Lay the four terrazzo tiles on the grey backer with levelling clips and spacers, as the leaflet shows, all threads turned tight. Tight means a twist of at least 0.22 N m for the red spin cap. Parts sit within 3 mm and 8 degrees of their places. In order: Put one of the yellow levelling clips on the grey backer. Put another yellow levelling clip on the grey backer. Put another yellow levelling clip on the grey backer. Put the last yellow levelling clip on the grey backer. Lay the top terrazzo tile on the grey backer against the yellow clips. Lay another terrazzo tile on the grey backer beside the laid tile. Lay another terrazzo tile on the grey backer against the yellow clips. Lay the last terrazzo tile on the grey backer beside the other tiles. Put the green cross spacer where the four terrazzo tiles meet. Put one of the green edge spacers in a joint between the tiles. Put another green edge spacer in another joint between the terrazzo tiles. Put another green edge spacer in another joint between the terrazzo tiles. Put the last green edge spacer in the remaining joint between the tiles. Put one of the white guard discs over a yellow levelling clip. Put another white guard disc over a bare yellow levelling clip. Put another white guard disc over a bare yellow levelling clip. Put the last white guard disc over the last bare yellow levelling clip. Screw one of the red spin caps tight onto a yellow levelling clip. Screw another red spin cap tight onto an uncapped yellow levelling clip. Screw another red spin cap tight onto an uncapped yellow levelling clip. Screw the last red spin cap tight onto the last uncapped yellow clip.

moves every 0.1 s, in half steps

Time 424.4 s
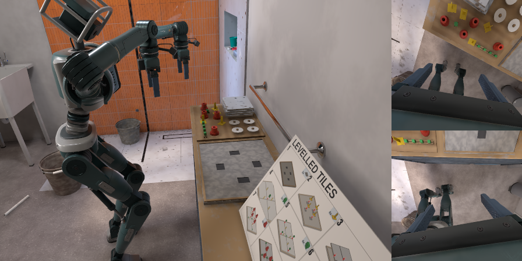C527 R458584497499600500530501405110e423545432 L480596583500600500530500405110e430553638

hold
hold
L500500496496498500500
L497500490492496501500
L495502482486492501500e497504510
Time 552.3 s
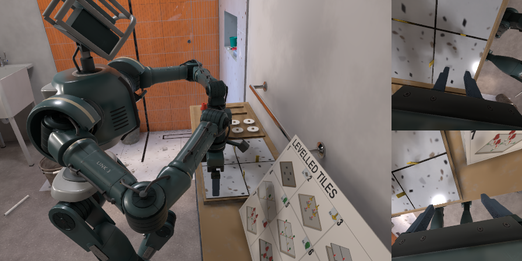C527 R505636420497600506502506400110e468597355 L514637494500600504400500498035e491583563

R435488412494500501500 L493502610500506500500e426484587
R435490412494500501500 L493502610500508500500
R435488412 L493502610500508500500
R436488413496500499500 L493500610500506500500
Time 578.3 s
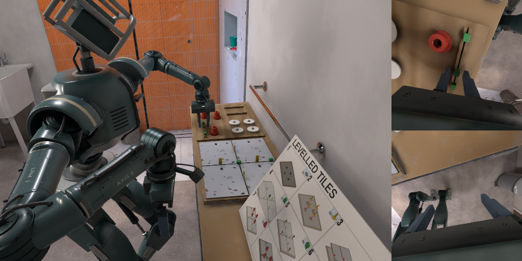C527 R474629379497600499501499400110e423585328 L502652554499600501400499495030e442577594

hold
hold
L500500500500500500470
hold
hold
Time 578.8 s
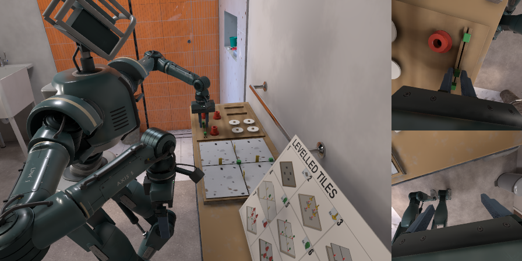C527 R474629379497600499501499400110e423585328 L502652554499600501400499495015e442577594

hold
hold
hold
L500488500
L500470500
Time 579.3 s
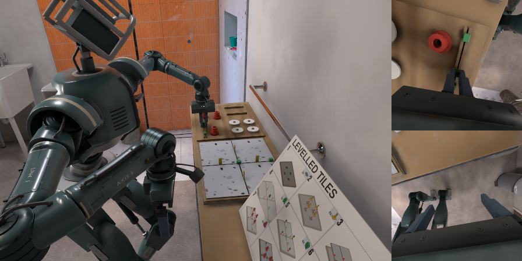C527 R474629379497600499501499400110e423585328 L502652554499600501400499495011e442577594

L500448497
L501428491
L507432473
L515454444
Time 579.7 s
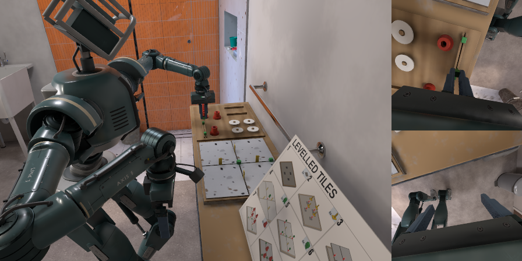C527 R474629379497600499501499400110e423585328 L502639551500600501400500494011e442576594

L523478416
L528492398e594520474
L531498390e606516460
L532500388
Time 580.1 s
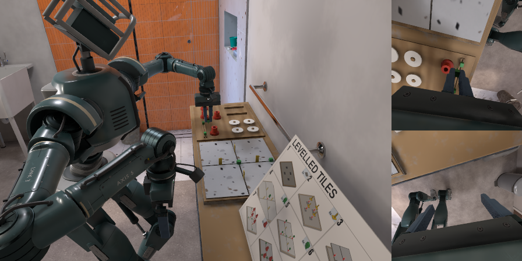C527 R474629379497600499501499400110e423585328 L508636532500600501400500495011e460580589

L531502387
L531502387
L531502387
L531500387
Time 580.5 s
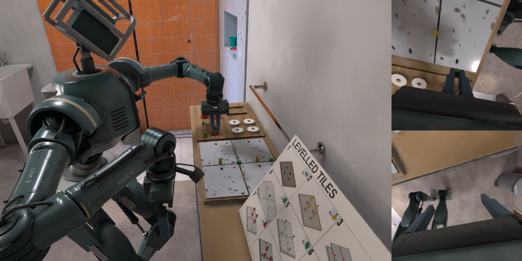C527 R475629379497600499501499400110e423585328 L514636511500600502400500494011e481583574

L532500388
L532500388
L531500387497498500500
L531500387e553496400
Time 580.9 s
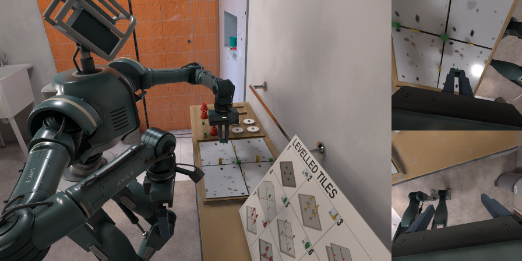C527 R475629379497600499501499400110e423585328 L521636484499600501400499494011e496586554

L531502390e545498395
L531502390e537498392
L531502387
L532500388
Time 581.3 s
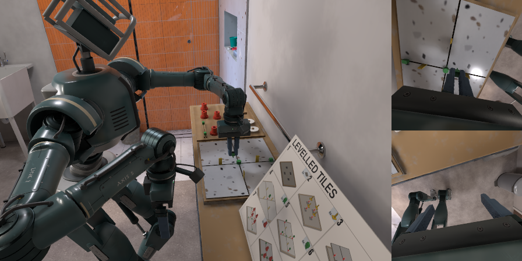C527 R474629379497600499501499400110e423585328 L527637464499600501400499493011e504585532

L531500390
L532500393
L527504402
L522508423
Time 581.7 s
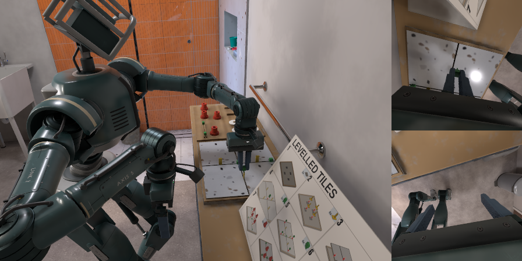C527 R475629379497600499501499400110e423585328 L534637438499600501400499493011e505585507

L517518448
L512534472
L506544487
L503542495
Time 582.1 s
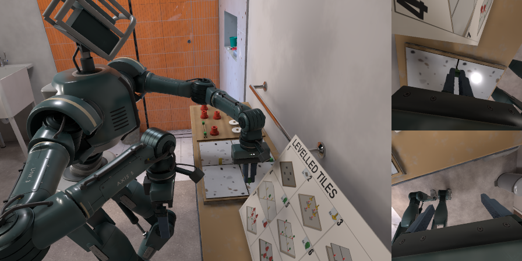C527 R475629379497600499501499400110e423585328 L536643431499600501400499493011e503587498

L501532498
L500522500
hold
L500504500
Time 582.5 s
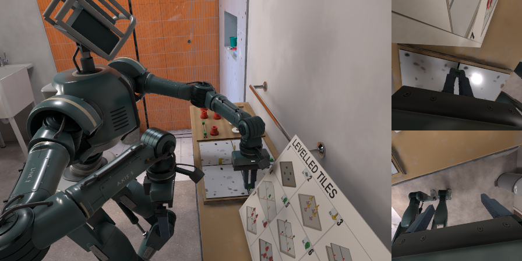C527 R475629379497600499501499400110e423585328 L536648430500600500400500494011e502590497

Le501494498
hold
hold
hold
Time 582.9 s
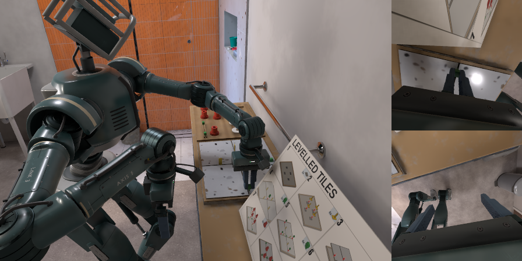C527 R474629379497600499501499400110e423585328 L536648430500600501400500494011e502589497

L498500503
L497502508500502500500
L497504508
hold
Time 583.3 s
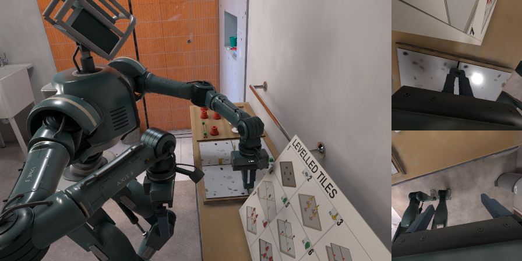C527 R474629379497600499501499400110e423585328 L536648432500600500400500494011e503589499

hold
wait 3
L500502497
L500504497
L498508499
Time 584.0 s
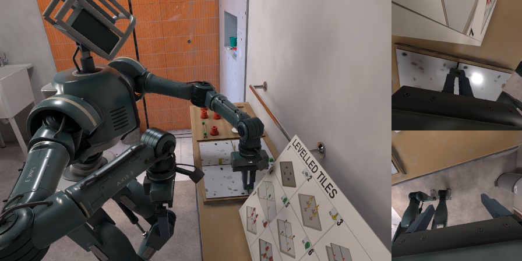C527 R474629379497600499501499400110e423585328 L535649431500600501400500494011e503589498

L500510500
L500512500
L500510500
L500510500
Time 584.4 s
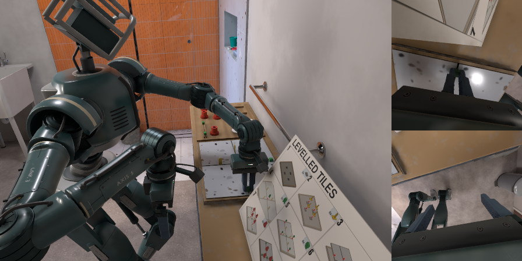C527 R474629379497600499501499400110e423585328 L535651431500600501400500494011e502591498

L502508501500498500500
L500500500500500500500
hold
hold
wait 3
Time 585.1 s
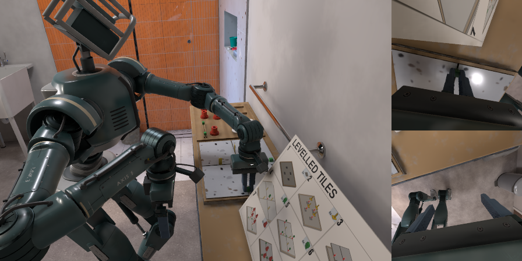C527 R474629379497600499501499400110e423585328 L535651431500600501400500495011e502591498

L500500500500500500513
hold
hold
hold
